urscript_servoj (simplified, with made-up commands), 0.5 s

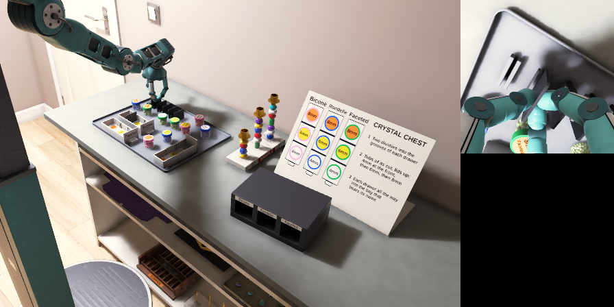R joints -15 45 42 39 -78 100, 587 206 902, 0 0 -100, -1 -100 0, 1, tips 0 -10 153, 7 4 151, -7 4 152. Torso joints 765. Base. Camera -388 -1073 1728, 62 54 -57, 68 -74 3
servoj([-0.2603, 0.7795, 0.7395, 0.6879, -1.3601, 1.7437])
rq_move(253)
set_thumb([0.000, -0.010, 0.153])
set_index([0.007, 0.004, 0.151])
set_middle([-0.007, 0.004, 0.152])
set_torso([0.765])
set_base([0.000, 0.000, 0.0000])

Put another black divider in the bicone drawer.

servoj([-0.2280, 0.5496, 1.3564, 0.6809, -1.6814, 1.9627])
rq_move(255)
set_thumb([0.000, 0.002, 0.147])
set_index([-0.002, -0.003, 0.145])
set_middle([0.004, -0.004, 0.145])
set_base([0.000, 0.000, 0.0005])
